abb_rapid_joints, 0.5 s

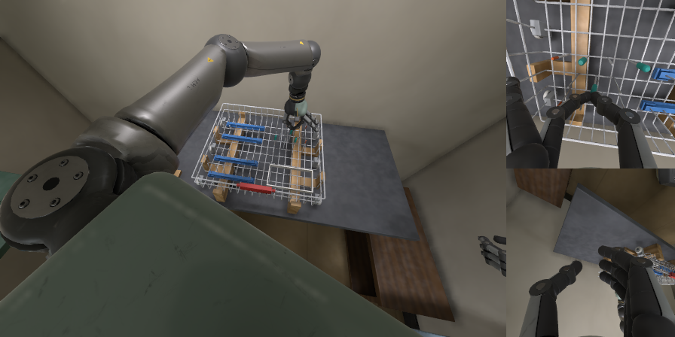R joints 110 98 -112 107 -54 18 -43, 494 -451 267, 46 45 -76, -81 57 -16, 25, tips 0 -22 145, 23 20 147, 0 21 146, -23 20 147. L joints 93 16 -112 47 -71 19 57, 696 188 174, 3 -10 -99, -38 92 -10, 0, tips 0 8 145, 23 -100 131, 0 -5 146, -23 -101 130. Torso joints 851. Base. Camera 113 35 733, 45 29 -85, 54 -84 0
T_ROB_R: MoveAbsJ [109.9,97.6,-111.8,107.3,-54.3,18.5,-43.4], vmax, fine, tool0;
T_ROB_R: g_MoveTo 25.0;
T_ROB_R: Set_thumb [0.0,-22.0,144.9];
T_ROB_R: Set_index [23.0,20.3,146.6];
T_ROB_R: Set_middle [0.0,20.6,146.3];
T_ROB_R: Set_ring [-23.0,20.4,146.5];
T_ROB_L: MoveAbsJ [92.6,16.0,-111.8,47.4,-70.8,19.5,56.7], vmax, fine, tool0;
T_ROB_L: g_MoveTo 0.0;
T_ROB_L: Set_thumb [0.0,7.6,144.6];
T_ROB_L: Set_index [23.0,-100.2,131.2];
T_ROB_L: Set_middle [0.0,-5.1,146.4];
T_ROB_L: Set_ring [-23.0,-101.3,130.4];
Set_torso [850.5];
Set_base [0.0,0.0,0.0];

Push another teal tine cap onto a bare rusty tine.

T_ROB_R: MoveAbsJ [109.8,97.0,-112.0,106.7,-54.1,18.6,-43.3], vmax, fine, tool0;
T_ROB_R: Set_index [23.0,21.1,146.4];
T_ROB_R: Set_middle [0.0,20.4,146.3];
T_ROB_R: Set_ring [-23.0,20.6,146.6];
T_ROB_L: MoveAbsJ [90.6,14.5,-112.7,44.4,-69.4,20.1,55.7], vmax, fine, tool0;
T_ROB_L: Set_thumb [0.0,-0.9,140.0];
T_ROB_L: Set_index [23.0,-89.2,139.5];
T_ROB_L: Set_middle [0.0,9.1,138.9];
T_ROB_L: Set_ring [-23.0,-89.6,139.2];
